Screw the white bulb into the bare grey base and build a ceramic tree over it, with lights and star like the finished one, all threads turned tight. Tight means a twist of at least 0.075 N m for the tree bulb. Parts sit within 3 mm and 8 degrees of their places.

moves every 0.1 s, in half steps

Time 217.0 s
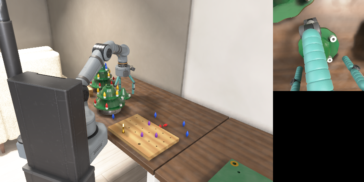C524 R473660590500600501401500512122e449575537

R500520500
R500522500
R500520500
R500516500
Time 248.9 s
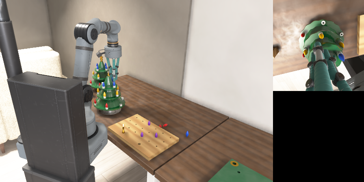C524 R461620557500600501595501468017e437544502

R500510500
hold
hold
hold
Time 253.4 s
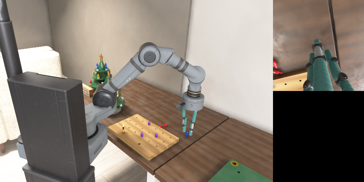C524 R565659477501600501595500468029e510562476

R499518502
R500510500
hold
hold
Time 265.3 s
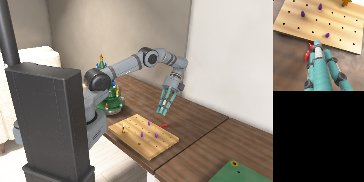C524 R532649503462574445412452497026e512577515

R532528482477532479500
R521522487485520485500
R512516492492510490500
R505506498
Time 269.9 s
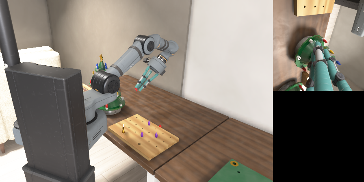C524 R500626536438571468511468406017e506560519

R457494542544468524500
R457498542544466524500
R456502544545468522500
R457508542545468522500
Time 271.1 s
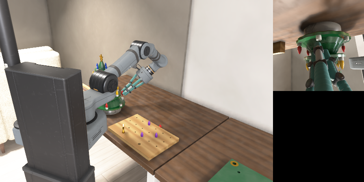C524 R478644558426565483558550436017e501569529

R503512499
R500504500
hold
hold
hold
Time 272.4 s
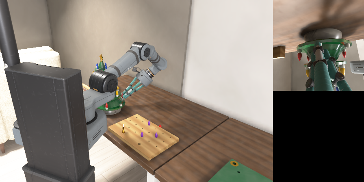C524 R478650558426566484558550436017e501571529

hold
hold
hold
R500500500500500500512
hold
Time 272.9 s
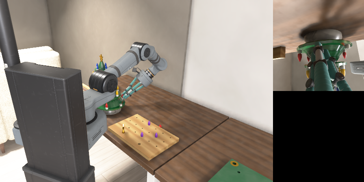C524 R478650558426566484558550436019e501571529

hold
hold
hold
hold
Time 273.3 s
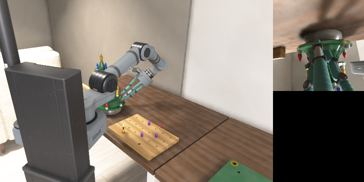C524 R478650558426566484558550436029e501571529

R500488500
R501474498498500499500
R509456491489504495500
R518444480478510490497
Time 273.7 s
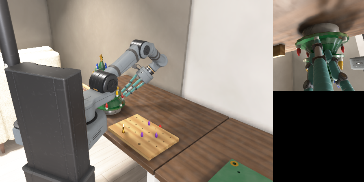C524 R479645557427566483558547434029e501568528

R529452465466518483500e491468487
R538468455455524478500
R539480452452528474500
R543490449453528472500
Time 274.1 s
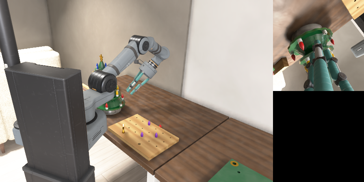C524 R488636547436572474548510413026e499562525

R541496448454528471500
R541500448452528470500
R542504451455530469500
R544506452458530466500
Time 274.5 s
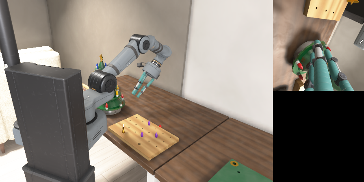C524 R497636536446575462524471407026e500560523

R543508449459528464500
R541510448459528464500
R542512451460530462500
R542512451463530461500
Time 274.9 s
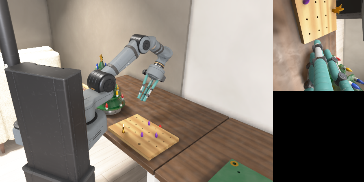C524 R506639525457575451491442419026e500560522

R542514451463530459500
R542516451466528458500
R542516451467528457500
R544518452468528455500
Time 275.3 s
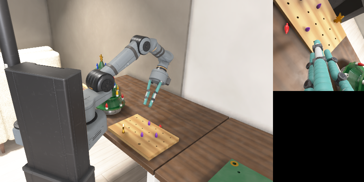C524 R514642515466574442459432439026e501561522

R544520452470528454500
R542522451471528452500
R542526451473526453500
R540528454475524454500
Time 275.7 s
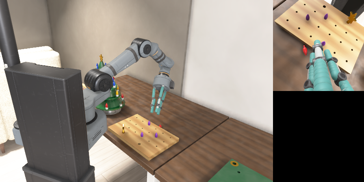C524 R525648503478569431422445469026e502565522

R537530462479520458500
R529530469485516465500
R517524481490510478500
R509518491494504489500
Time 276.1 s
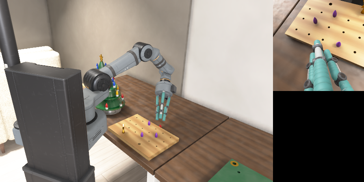C524 R530653497485565426410460484026e504570522

hold
hold
R500500500
hold
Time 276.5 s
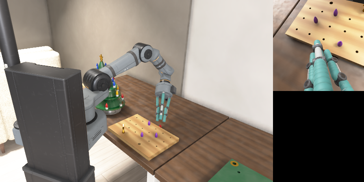C524 R530654497486565425409462484026e504571522

R500502500
R500512500
R500522500
R500530500
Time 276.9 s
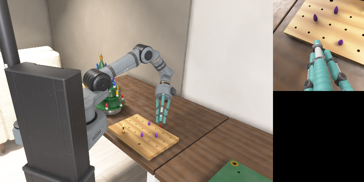C524 R530658497485565425409461484026e505573523

R500534500
R500530500
R502520501
R500510500
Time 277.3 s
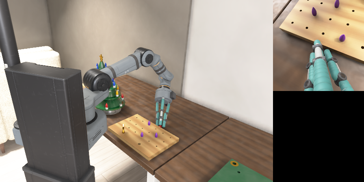C524 R530663497485565425409461485026e506577524

hold
hold
R500502500500500500490
R500502500500500500490
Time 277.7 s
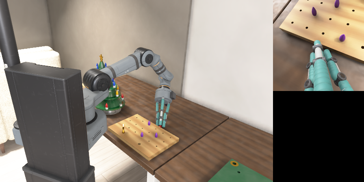C524 R530663497486565425409462484021e506577524

R500502500500500500490
hold
hold
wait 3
R500486500
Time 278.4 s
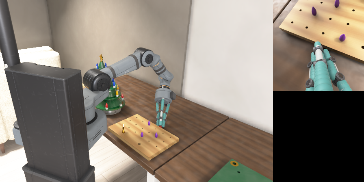C524 R530663497486565425409462484018e506578524

R499470502502500501500
R491448505506498505500e481454489
R479432513513496510500e472436485
R458432525529492519500
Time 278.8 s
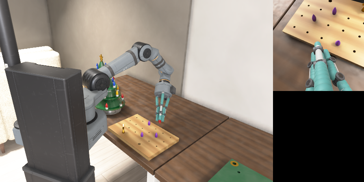C524 R528653498485569429411460480018e502567521

R440444537542488530500
R433458542547486532500
R431472546551484534500
R429484545553480533500
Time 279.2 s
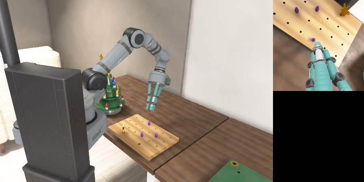C524 R515643507475585453424453455018e492549513

R429490545553480528500
R430492548555480525500
R430496548557480524500
R431500546558480522500
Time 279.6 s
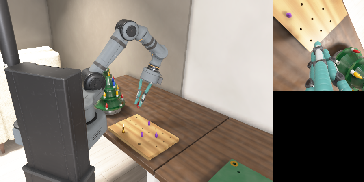C524 R499641517464592485442465426017e484539504

R431502546558478517500
R431504546559480515500
R434508545558480513500
R443510538551484510500
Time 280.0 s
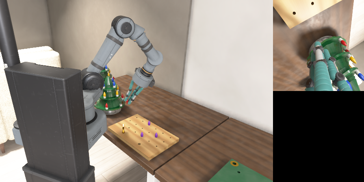C524 R486642525455588514456491410018e481536498

R455512532541488505500
R469512521529492504500
R482512512516496503500
R493508506506498501500
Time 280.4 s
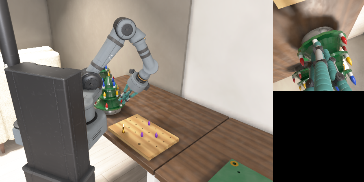C524 R477644531449580532464514408018e483537496

hold
hold
hold
R500502500
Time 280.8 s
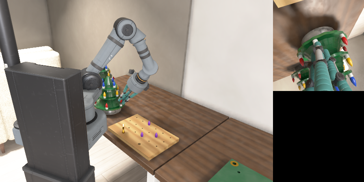C524 R477645532449580533465516408018e483538496

R500506500
R500508500
R500510500499500497500
R500510500
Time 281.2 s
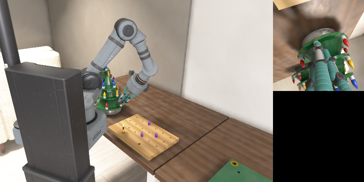C524 R477647532450580533465516408018e483538497

R500510500
R500510500
R501512498
R501510498
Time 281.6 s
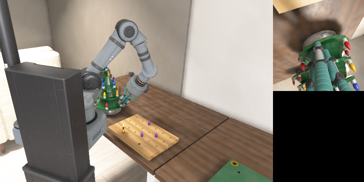C524 R477649532450580533465516408018e485540497

hold
hold
hold
R500500500500500500511
hold
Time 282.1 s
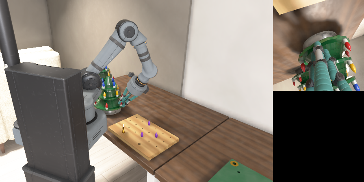C524 R477650532450580533465516408020e485540497

hold
hold
hold
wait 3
R500488500
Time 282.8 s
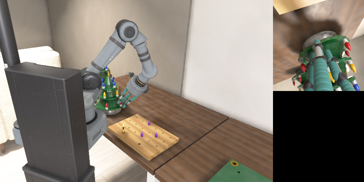C524 R477650532450580533465516408029e485540497

R500472500
R500452500
R502436501
R513432510501496498500
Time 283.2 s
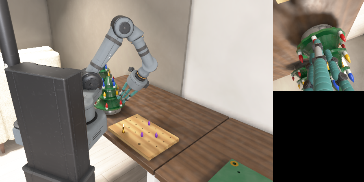C524 R477640532451581533465516408029e479534495

R527438523501492494504
R555450538502484486500
R576464545503474475500
R580484532501466468500
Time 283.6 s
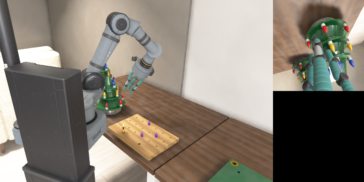C524 R488628538457586528478520404033e476532497

R571502508501462463500
R548514467501458463500
R525522430499458464500
R500526402495462467500
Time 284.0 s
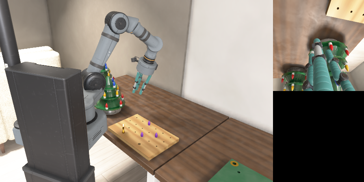C524 R499631532474595517514521403033e472531496

R481526386493466473500
R468524380493470477500
R464524381493474481500
R459524381491476485500e433490472
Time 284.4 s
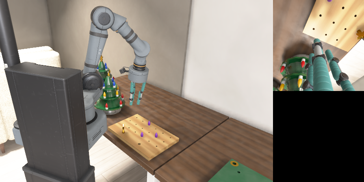C524 R493636507490599510538513409033e458525487

R457524386491478487500e437496480
R456522397490482489500e446498484
R464518409489486491500e456500487
R469516427492490494500e471502487
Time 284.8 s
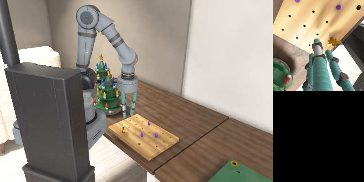C524 R485641485499600504551504414033e445524483

R474516445493492497500e480504487
R482514461494494499500e492504490
R490510478494496499500e496502494
R498506490
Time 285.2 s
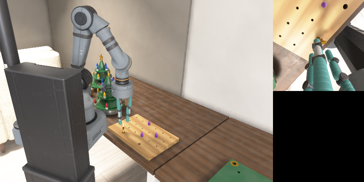C524 R481644476501600501555501417033e443525480

hold
hold
hold
R500512500500504500500
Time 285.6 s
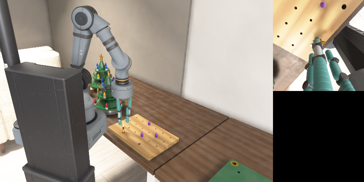C524 R481644475501600500556500417033e443525480

R500526500e519510491
R498536499e525516489
R498538499e526518490
R500532500e521516492
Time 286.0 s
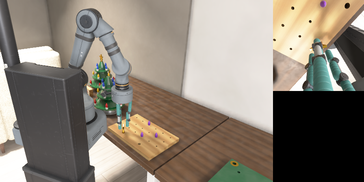C524 R481650475500600500554500416033e449528478

R500524500e514512493
R500512500
hold
hold
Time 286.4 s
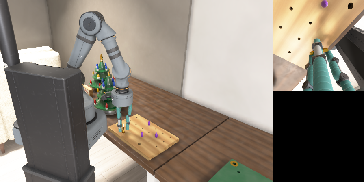C524 R481654475501600500554500416033e451530477

R500500500500502500477
hold
hold
hold
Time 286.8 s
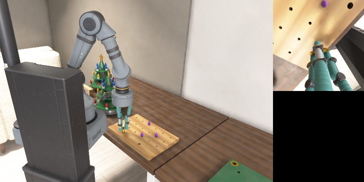C524 R481654475501600500553500415017e451530477

hold
hold
hold
hold
R500486500
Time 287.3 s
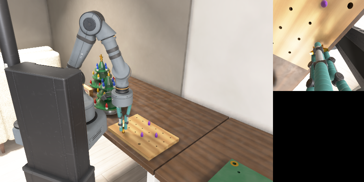C524 R481654475501600500553500415015e451530477

R499472502
R498452505500498500500
R493434515500494500500
R487420538500484500500
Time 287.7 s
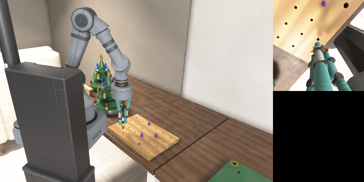C524 R480644477501600500555500417015e440526479

R478412563499474502500
R470412581501468503500
R466414590501466503500
R464418596502462501500
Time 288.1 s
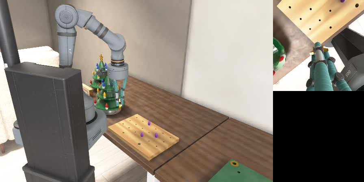C524 R474625493501600500572499431015e423523480

R462422599502460501500
R461426605503460503500
R461430607503458503500
R460436609501458503500
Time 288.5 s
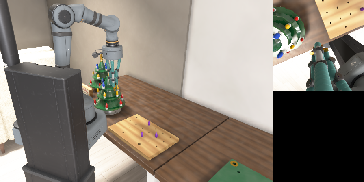C524 R467610512501600500588499452015e419523480

R458442608502458501500
R461454601504460502500
R465466592503464503500
R473484575501470503500
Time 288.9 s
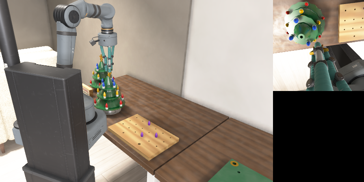C524 R457597536500600500599500483015e423525488

R479502561502476501500
R488514536504486502500
R493516516504494502500
R498510504
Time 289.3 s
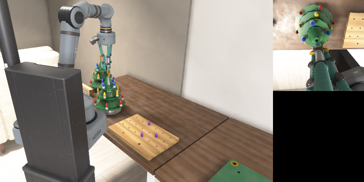C524 R454599545499600500600501495015e425526493

R500504500
hold
hold
hold
R499504502501500498500
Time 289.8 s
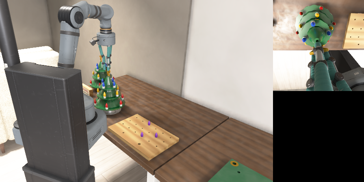C524 R454599545499600501600501495015e425526493

R501508503
R500510500501500498500
R500510500
R498508499
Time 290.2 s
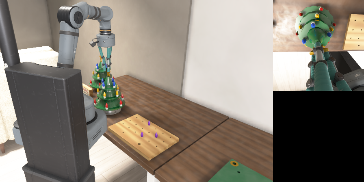C524 R454602545500600502600500495015e424526493

R500508500
R500510500
R500510500
R500510500
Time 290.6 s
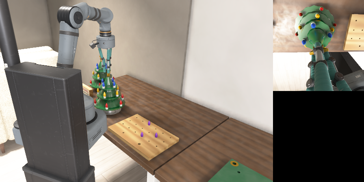C524 R454604545501600502600500495015e424526493

R500508500
R500506500
hold
R500500500
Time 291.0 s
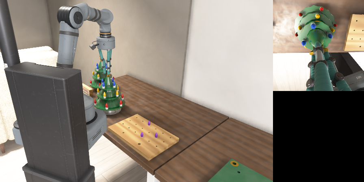C524 R454605545500600502600500495015e424526493

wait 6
R500500500500500500518
hold
hold
hold
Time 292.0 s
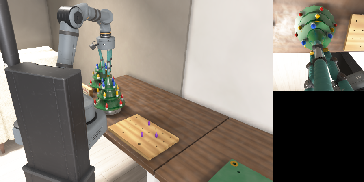C524 R454605545500600502600500495029e424526493

hold
hold
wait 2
R500488500
R495472502
